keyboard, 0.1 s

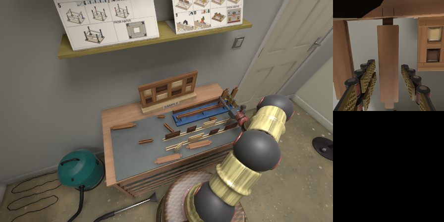R 437 785 733, -32 0 95, -95 -1 -32, 50. Camera 949, 0 79 61, 100 0 0

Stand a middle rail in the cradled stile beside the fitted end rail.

> r4
